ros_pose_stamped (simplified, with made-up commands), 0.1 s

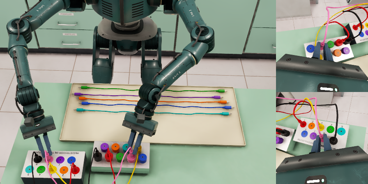R 723 -225 87, 60 30 -74, 44 -90 -1, 11. L 702 74 97, 62 -26 -74, -39 -92 0, 12. Base. Camera 1361 128 1114, -68 -3 -74, -5 100 0
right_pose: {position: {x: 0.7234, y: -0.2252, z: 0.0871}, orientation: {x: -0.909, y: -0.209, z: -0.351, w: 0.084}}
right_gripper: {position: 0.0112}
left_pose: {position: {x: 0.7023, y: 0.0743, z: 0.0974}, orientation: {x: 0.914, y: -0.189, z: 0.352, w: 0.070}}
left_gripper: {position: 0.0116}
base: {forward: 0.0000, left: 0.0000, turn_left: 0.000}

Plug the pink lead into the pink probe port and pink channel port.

right_pose: {position: {x: 0.7234, y: -0.2253, z: 0.0836}, orientation: {x: -0.910, y: -0.209, z: -0.348, w: 0.084}}
right_gripper: {position: 0.0002}
left_pose: {position: {x: 0.7021, y: 0.0736, z: 0.0942}, orientation: {x: 0.915, y: -0.189, z: 0.349, w: 0.071}}
left_gripper: {position: 0.0000}
base: {forward: 0.0000, left: 0.0001, turn_left: 0.000}
